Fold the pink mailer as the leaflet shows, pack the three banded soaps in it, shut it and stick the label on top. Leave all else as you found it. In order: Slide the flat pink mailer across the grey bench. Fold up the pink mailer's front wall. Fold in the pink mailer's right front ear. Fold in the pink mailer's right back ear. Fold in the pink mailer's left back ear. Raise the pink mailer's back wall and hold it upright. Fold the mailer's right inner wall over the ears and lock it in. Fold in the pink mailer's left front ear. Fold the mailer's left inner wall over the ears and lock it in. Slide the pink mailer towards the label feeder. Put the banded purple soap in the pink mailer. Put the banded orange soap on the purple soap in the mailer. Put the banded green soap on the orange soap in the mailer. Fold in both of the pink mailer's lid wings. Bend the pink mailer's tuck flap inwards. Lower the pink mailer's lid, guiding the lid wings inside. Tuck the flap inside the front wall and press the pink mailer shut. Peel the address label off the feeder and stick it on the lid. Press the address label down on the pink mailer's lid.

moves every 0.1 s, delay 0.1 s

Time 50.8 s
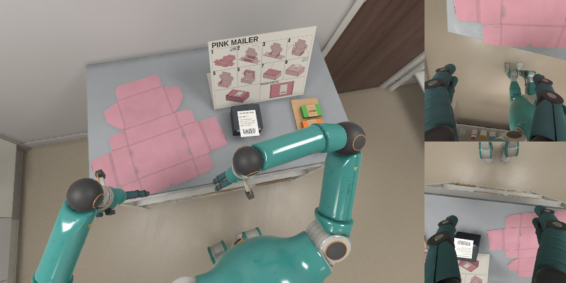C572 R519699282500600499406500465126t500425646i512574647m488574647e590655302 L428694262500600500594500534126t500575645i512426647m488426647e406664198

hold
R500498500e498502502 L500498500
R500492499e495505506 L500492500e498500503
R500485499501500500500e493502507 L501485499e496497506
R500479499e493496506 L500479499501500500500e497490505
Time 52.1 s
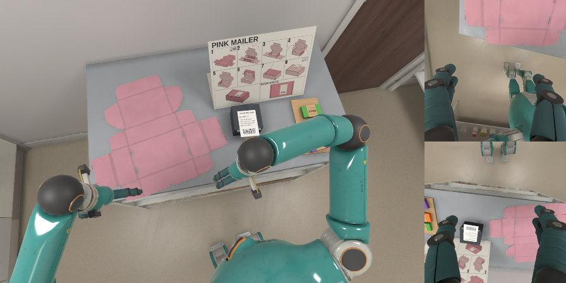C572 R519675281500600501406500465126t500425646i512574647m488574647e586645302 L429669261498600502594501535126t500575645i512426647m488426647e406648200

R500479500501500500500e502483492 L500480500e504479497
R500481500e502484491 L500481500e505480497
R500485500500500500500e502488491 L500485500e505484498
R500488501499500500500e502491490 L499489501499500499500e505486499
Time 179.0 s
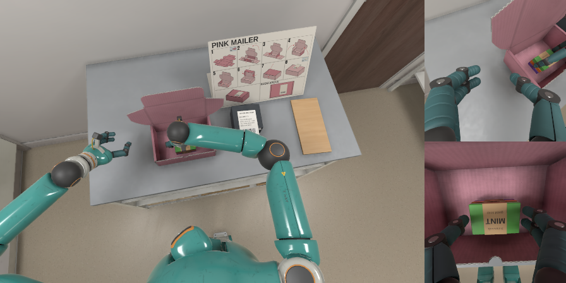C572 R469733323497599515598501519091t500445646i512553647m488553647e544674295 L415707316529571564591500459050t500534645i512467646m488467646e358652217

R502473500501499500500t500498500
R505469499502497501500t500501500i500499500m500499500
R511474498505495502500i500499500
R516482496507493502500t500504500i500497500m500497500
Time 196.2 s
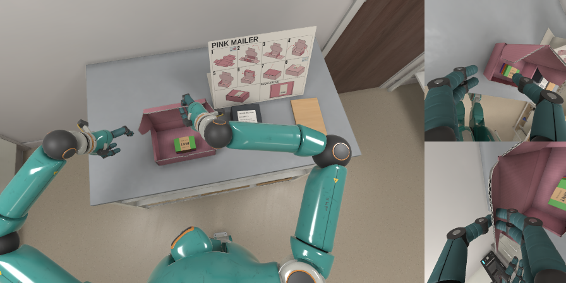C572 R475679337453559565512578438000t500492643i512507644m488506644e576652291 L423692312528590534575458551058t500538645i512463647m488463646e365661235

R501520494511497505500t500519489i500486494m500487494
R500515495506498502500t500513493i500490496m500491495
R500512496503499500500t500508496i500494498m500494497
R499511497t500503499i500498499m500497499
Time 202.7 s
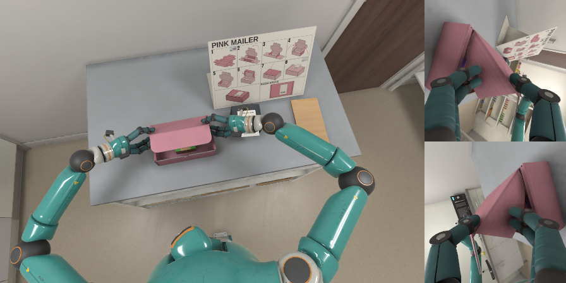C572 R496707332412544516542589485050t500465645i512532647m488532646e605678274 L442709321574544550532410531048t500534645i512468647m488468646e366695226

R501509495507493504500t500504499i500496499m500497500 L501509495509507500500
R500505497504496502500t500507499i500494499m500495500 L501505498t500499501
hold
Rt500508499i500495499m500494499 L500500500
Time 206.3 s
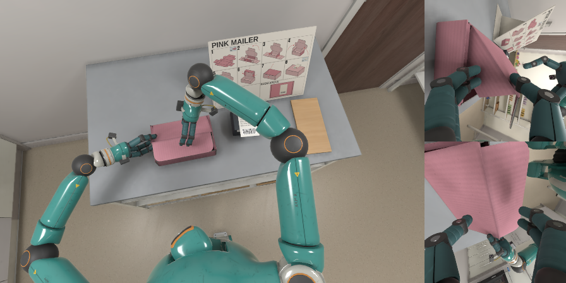C572 R473694321472589465510466406079t500452646i512547646m488547647e545647294 L442713318580538547534407515049t500534645i512468647m488468646e367702222

R474508490505501502500t500501500i500499500m500499500e490496497 L470489499499500501500t500501500i500498500m500497500
R487509492506501502500t500504500i500496500m500496500e504498500 L475493504494498504500t500505500i500496500m500496500
R497510494507501502500i500494500m500495500e513498501 L487500510488495508500t500503501i500498500m500499500
R502513496513501503500m500495500 L495509513483493511500t500507500i500494500m500495500
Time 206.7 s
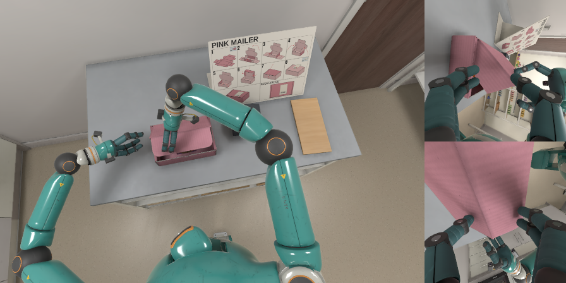C572 R458697316472591470508471405074t500454646i512545646m488545646e538646293 L430709319578542547537409519054t500535645i512465646m488464646e365697221

R503513496521500505500t500497500m500495500 L496508515482493513500t500502500i500498500m500498500
R503514494523500506500i500495500m500496500 L497511514481493513500t500506500i500493500m500493500
R502510495520500505500t500504500i500497500 L498510515481492513500t500501500i500498500m500498500
R500505497513499503500t500508499i500496500m500497500 L498510515481492513500t500507500i500493500m500493500
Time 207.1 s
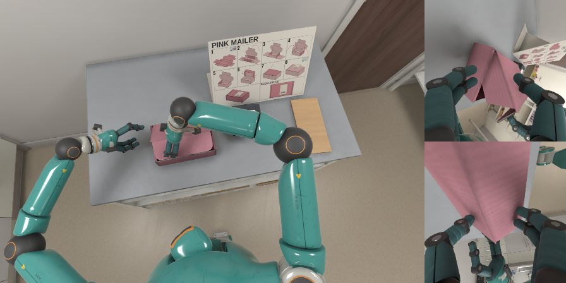C572 R459703314467594492508494400069t500455646i512542646m488540647e549642293 L428713324565563542548423542062t500540645i512461646m488461646e366686232

R500503500505499502500 L498511515481492513500t500502500i500499500m500499500
L498511516481492513500t500508500i500492500m500492500
R500501501500500500500t500502500 L498510516482493513500t500501500i500499500m500499500
R500500500 L500512514484494511500t500506500i500494500m500494500
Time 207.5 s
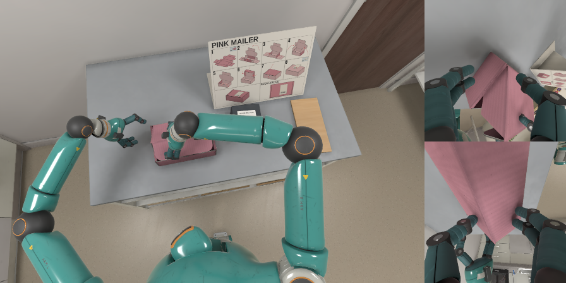C572 R459705314463593506508510401061t500461645i512541646m488537647e553640292 L426719331544587525553453570072t500545645i512456647m488456646e376678248

L504515511487494509500t500501500i500499500m500499500
L510519508493496506500
L516523505t500497500i500502500m500502500
L516523502501500500500t500495500i500503500m500503500
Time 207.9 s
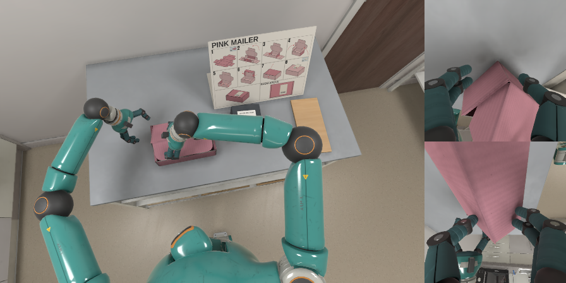C572 R459705314463593506508510401060t500462645i512541646m488537647e552640292 L427724336530595511552474581079t500549645i512453647m488453646e389675259

L514518500502500499500t500499500i500501500m500501500
L510511499503500499500t500496500i500505500m500505500
L505504499503500499500i500505500m500505500
L503501498503500498500m500505500
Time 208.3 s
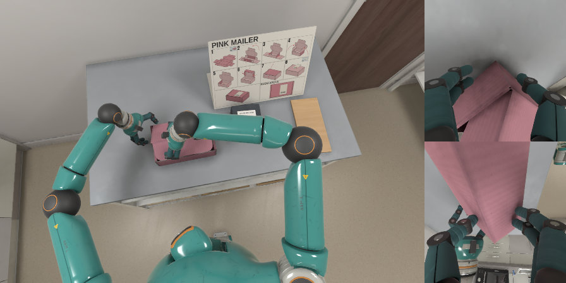C572 R459705314463593506508510401060t500462645i512541646m488537647e552640292 L434734336530594512552473581074t500546645i512455647m488455646e390679260

L503500498502500498500t500495500i500505500m500505500
L502500499502500499500t500495500i500504500m500504500
L501500499t500494500i500505500m500505500
Lt500499500i500501500m500501500
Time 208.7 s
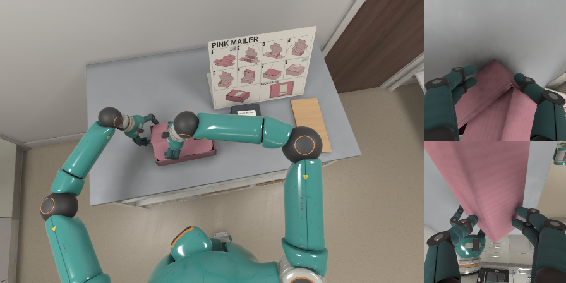C572 R459704314463593506508510401060t500462645i512541646m488537647e552640292 L435734336532593516551469580063t500541645i512461647m488461646e388680258

L500500500t500499500i500501500m500501500
hold
hold
R500502501504500501500
R500504501509500502500
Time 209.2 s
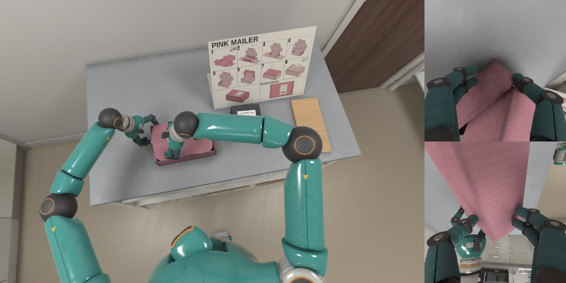C572 R459705314463593507508511401060t500462645i512541646m488537647e552640292 L435734336532593516551468580059t500538645i512462647m488463646e388681258

R500505501514500503500
R500506501517501504500
R501507502518501504500
R501507502518500504500
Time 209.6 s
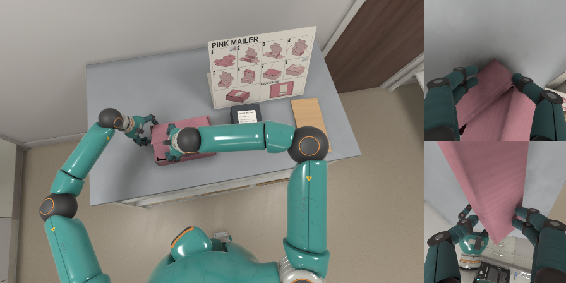C572 R459707314459587527506532405059t500462645i512541646m488537647e554636291 L435734336532593516551468580059t500538645i512462647m488463646e388681258

R500507502518500504500e499498500
R500507501517500505500e498503502
R500509498514500504500
R500511496511500503500
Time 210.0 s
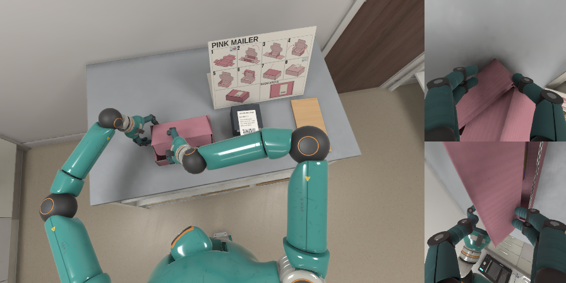C572 R459710315455575548503555416059t500462645i512540646m488537647e554635291 L435734335532593516551468580059t500539645i512462647m488463646e388681258

R500511495509500502500
R501512494506500501500t500505499i500494500m500495499
R501511495504500501500
R500509497
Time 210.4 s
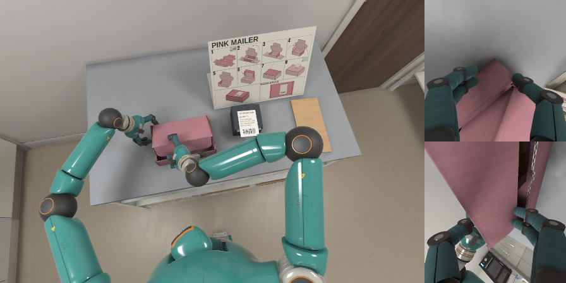C572 R460714312453568556502564423057t500463645i512538646m488535646e554641293 L435734336532593516551468580059t500539645i512462647m488463646e387681258

R500505499t500505500i500494500m500497500 Lt500500501
R500502500t500506500i500493500
Rt500508500i500492500m500497500
Rt500509499i500491499m500496500
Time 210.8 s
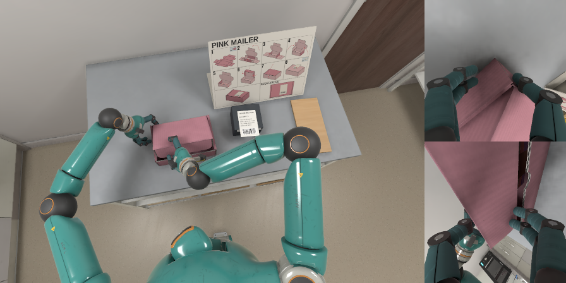C572 R460716312453568557501565424055t500463645i512538646m488532646e553643293 L435734336532593516551468580059t500539646i512462647m488463646e387681258

Rt500510499i500490499m500496500
R500504499497500499500t500511498i500489498m500495499 Lt500499499
R501506498495500498500t500508499i500491499m500496500
R501506497493499497500t500504500i500495500m500499500e499494498 Lt500500499
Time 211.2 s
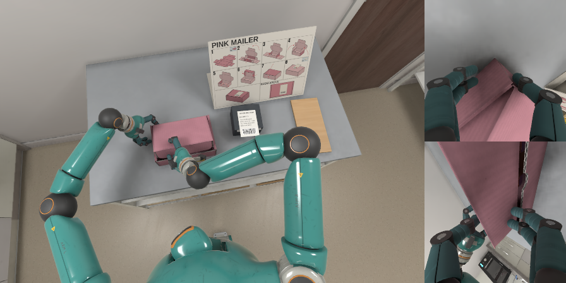C572 R460717311453570555502562422046t500468645i512533646m488528646e553643293 L435734336532593516551468580059t500538646i512462647m488463646e387681258

R502506495493498497500e499492497
R502506495496497497500
R502508495499496497500t500505499m500499500
R502508494500496497500t500502500i500501500
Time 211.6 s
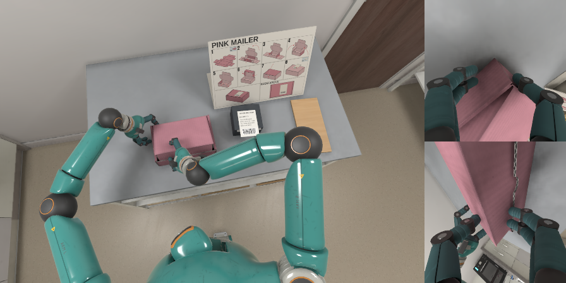C572 R460719309454575548507557418045t500467646i512529646m488527646e553641292 L435734336532593516551468580059t500539645i512462647m488463646e388681258

R503508494501496497500t500501500i500505501m500501500
R503508494501497497500t500499500i500508501m500502500
R503510494500497497500t500502499i500508501m500501500
R503513494500497497500t500502499i500510502m500501500
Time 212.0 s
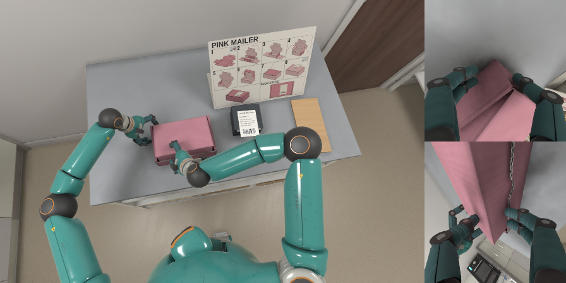C572 R461720307455576547513558419045t500464646i512523644m488528646e553641292 L435734335532593516551468580059t500539645i512462647m488463646e388681258

R503517495500498498500t500498499i500518503m500506500
R504520496t500497500i500525505m500509501
R504522497i500532506
R504522498i500541507e497512503
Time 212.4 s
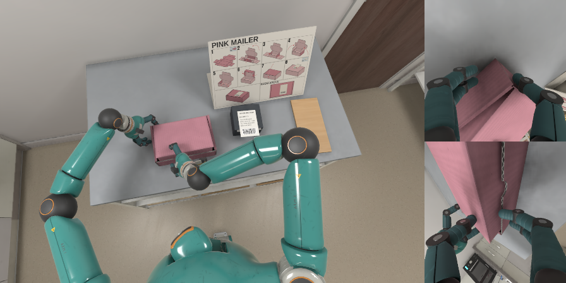C572 R461723305454576547516558420047t500459645i512512639m488534646e552643293 L435734335532593516551468580059t500539645i512462647m488463646e388681258

R504520500i500549508 L500499502
R504514500t500504500i500557508 L497494503
R504507500498500499500i500562507m500501500 L493487504
R499478502t500504500i500503500 L489476505501500499500
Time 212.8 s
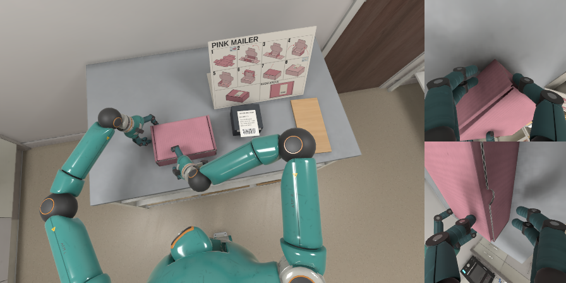C572 R462728305456577545517557420069t500459646i512553647m488537647e551646294 L434733336532593516551469580059t500539645i512462647m488463646e388681258

R500465500i500481501e506472492 L486471504
R500468499i500475501e504473492 L484469503
R500478500i500485500e504481494 L484468503
R500488500 L487472502
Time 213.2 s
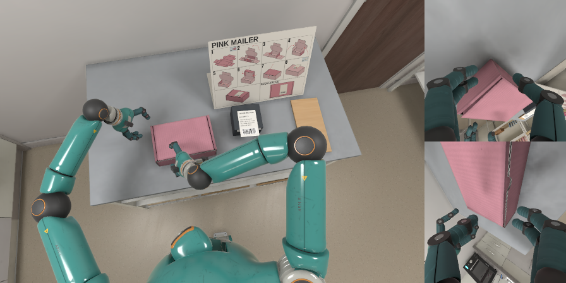C572 R462715305455577546517557420061t500462646i512542647m488537647e554637291 L428720338533593517551468580059t500539645i512462647m488463646e386675258

Ri500497500 L491480501
R500500500 L494492500
hold
L500501500
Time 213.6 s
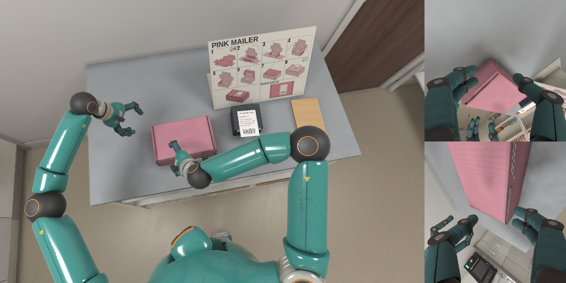C572 R462713305455577546517557420059t500462646i512538647m488537647e554634290 L425712338533593517551468580059t500539645i512462647m488463646e385670258

hold
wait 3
L500502500
hold
hold
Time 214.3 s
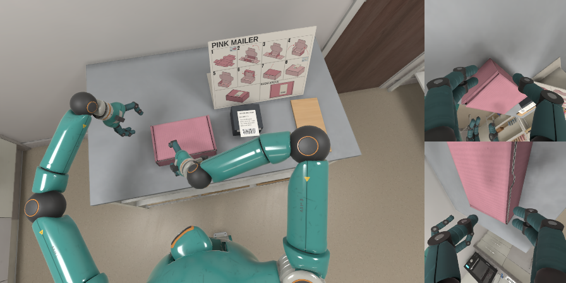C572 R462713305455577546517557420059t500462646i512538647m488537647e554634290 L424713338533593517551468580059t500539645i512462647m488463646e385670258

hold
R512498503504493495500i500499500 L502500500500502501500t500498500i500502500m500502500
R526496508509485489500m500499500 L505499500500505503500t500494500i500505500m500505500
R541494512514476484500t500504500i500497500m500497500e531476486 L507498500500507504500t500497500i500502500m500502500
R552492515518469479500t500502500m500498500e538471479 L508498499499509505500t500492499i500507499m500507499
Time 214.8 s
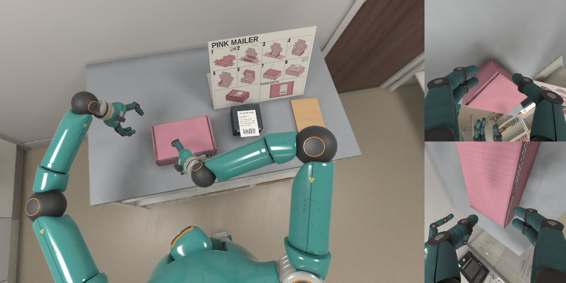C572 R467712307456577546530561427059t500462646i512538647m488537647e559631289 L425712338532594516554469578056t500537645i512464647m488464647e386669259

R556491516520467477500t500506499i500495499m500495499e541471475 L509497499499509505500t500501500i500500499m500500501
R556491516520466477500t500501500i500498500m500498500e537473472 L510496500500509505500t500500501i500501500m500501500
R556493515519467476500t500504500i500497500m500497500 L509500500499510505500t500502501
R555491516520467477500t500500501i500500501m500500501 L509497500499510505500m500501500
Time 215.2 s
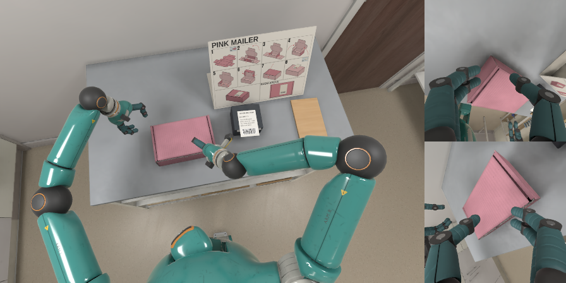C572 R492709313459577548576558472051t500466645i512534646m488534646e576619278 L429711338526596511567474570050t500534645i512467646m488467647e391667262

R553491515520467477500i500499500 L509496500500509505500t500499500i500501500
R549494512519468477500t500501500m500499500e527489474 L509497499500509505500t500498500i500502500m500502500
R537499507521469476500t500501500i500498500e526503483 L508498499500510505500t500496499i500503499m500503499
R526504503523470475500t500502500i500497500m500497500e529517492 L509498500499510505500t500497500i500502500m500502500
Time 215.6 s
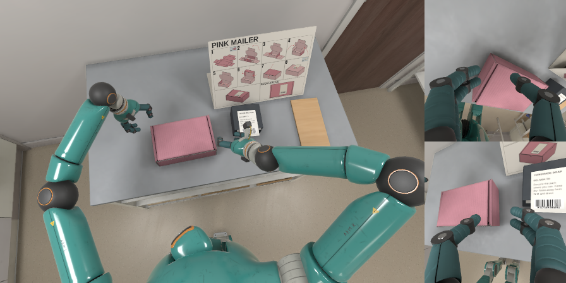C572 R515705319461576551592528529050t500466646i512533647m488534647e590613265 L433710337520598507578480559050t500534646i512467646m488468647e396665265

R520509499523471474500t500504499m500497499e529526498 L509499500499509505500t500495499i500503500m500504500
R517509498524471475500t500502500i500497500m500497500e529529497 L509497500500509505500t500499500m500502500
R516508497525471475500t500505499i500497499m500496499e529531494 L509495499500510505500t500496500i500503500m500503500
R516509496524471475500t500501500i500498500m500498500e528532491 L509497499499510505500t500500501m500501500e514494505
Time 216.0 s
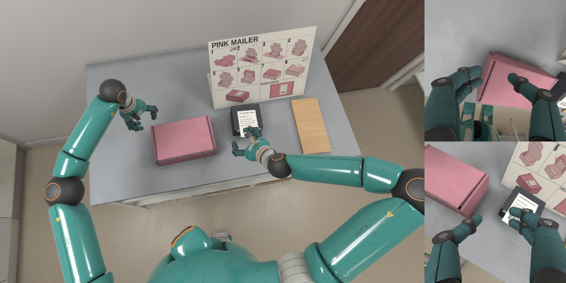C572 R525708320464571560570478568044t500469645i512531647m488530646e603623262 L437709337513599504587486547042t500530645i512470646m488471646e400663267

R513507497520476480500t500504499i500497499m500498499e524527488 L508497500499508504500t500497500i500502500m500503500
R510504499516481485500t500499500i500499500m500499500e516519489 L506496501500506503500t500501500i500501500m500500501
R509509498514483485500e514518491 L505504499499505502500m500499500
R508506498513485487500t500500501e517523488 L504500500500505502500t500501500i500501500m500500501e503500501
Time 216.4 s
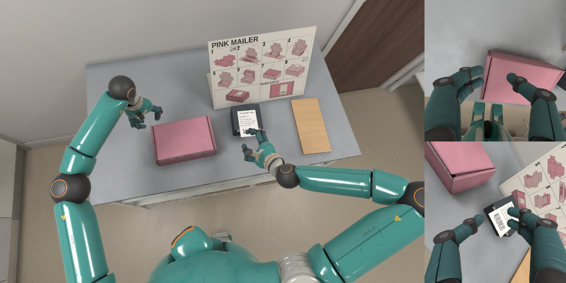C572 R531710319462563568530439573039t500472645i512528646m488528646e613634257 L440708337507600501593493536038t500528645i512472646m488473647e406660269

R507503499511488490500t500505500i500497500m500497500e517524487 L504497500500504502500t500499500m500501500e505496502
R507503499509489491500t500502500i500499500m500499500e515522488 L504498499500504502500t500499500m500501500e504497501
R506504499508489491500t500499500e513519488 L503499500500504502500e503499500
R505504499508490491500t500498500e511518488 L503500500500503502500e503500501
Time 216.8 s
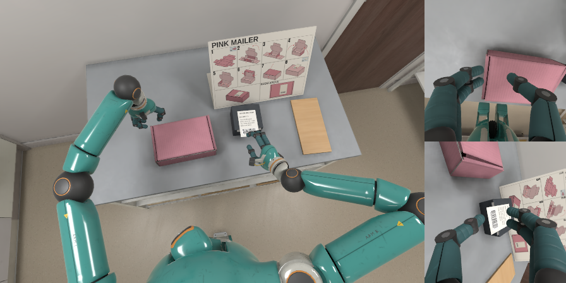C572 R534712318458558570503424565036t500474645i512527646m488526646e620644252 L442707337504600501596495529039t500528645i512473646m488473647e407660270

R506504499508490492500e510516488 L503500500499503502500e505499502
R506503499508490492500e510513488 L503498500500503502500t500499500
R506503499509490491500e508513489 L503498500500503502500e505498501
R505504499508490491500e507512489 L503500500500503501500e506498500
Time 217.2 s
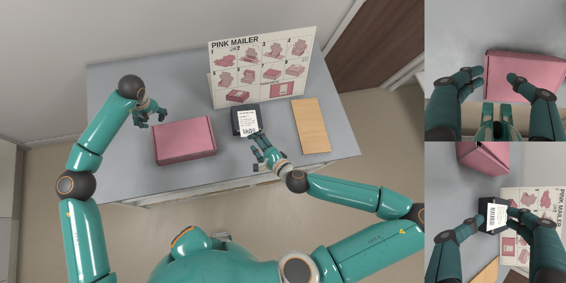C572 R537714318455555570486418555038t500472645i512527646m488527646e624651246 L443707337502600500597498525038t500528645i512473646m488473647e409659271

R504501500506493494500e506508491 L503497500500503501500
R502503499
hold
hold
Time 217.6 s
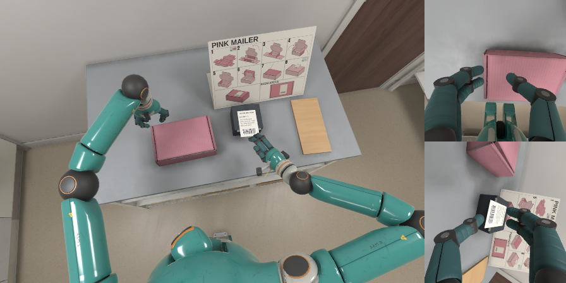C572 R539715317453553570471415544038t500472645i512527646m488527646e627654243 L444707337500600500598500521037t500527645i512473646m488473647e411659271

hold
hold
hold
R500501500
hold
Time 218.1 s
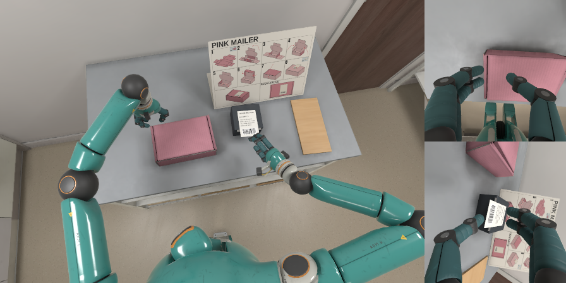C572 R539715317453553570471415544038t500472645i512527646m488527646e627654243 L444707337500600500598500521037t500527645i512473646m488473647e411658271

hold
R499501500501499500500t500501500
R498504501502499501500t500502500i500499500m500499500
R498508504502500501500t500506499i500496500m500496500e505530497
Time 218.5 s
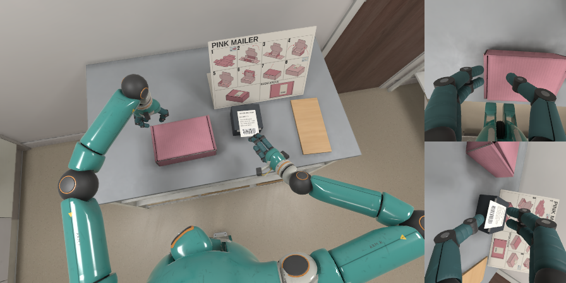C572 R538715317452552570471415543037t500472645i512527646m488527646e627655243 L444707337500600500598500521037t500527645i512473646m488473647e411658271

R500510505503500502500t500502500i500499500m500499500e505536494
R498514508505500503500e505553490 L500499500
R497521512507500504500t500501500i500499500m500499500e500576484
R498520515508501505500t500505499i500496500m500497500e494577480
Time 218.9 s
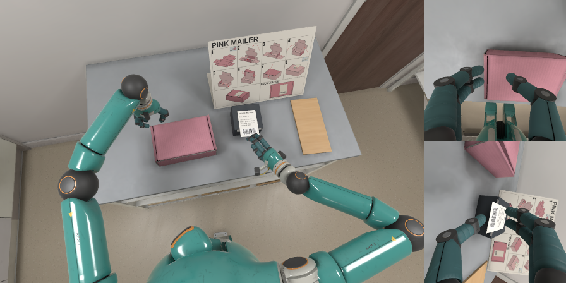C572 R537721321450546573474411538033t500475645i512525646m488525646e629672240 L444707337500600500598500521037t500527645i512473646m488473647e411659271

R499514515507501505500t500500501i500499500m500499500e490559483
R498509514506500504500t500503500i500498500m500498500e489543489
R498506514506500504500t500501501i500499501e488533493
R498505512505500503500t500505500i500496500m500496500e490524495
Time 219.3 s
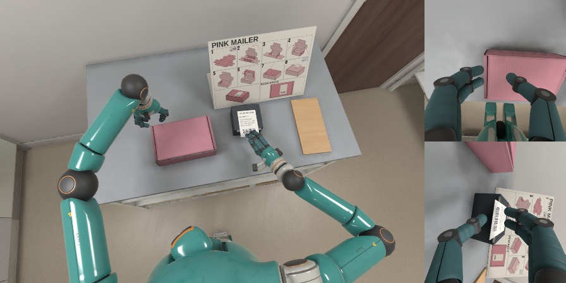C572 R537726327448535578481406529028t500478645i512523646m488523646e625699233 L444707337500600500598500521037t500527645i512473646m488473647e411658271

R499502507i500496500e493515497
R499502502i500495500m500496501e497508498
R500501500500500501500t500501500i500499500m500501500 L500502500
Rt500504498i500497499m500498499
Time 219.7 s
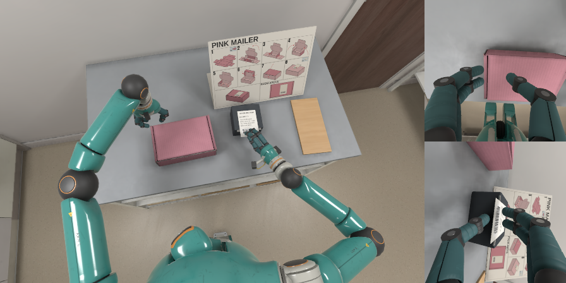C572 R537727330447531579482405526021t500482645i512519646m488520646e622706232 L444707337500600500598500521037t500527645i512473646m488473647e411659271

R500500500t500501500i500498500m500498500
Rt500502500i500498500m500497500
Rt500500501m500499501
hold
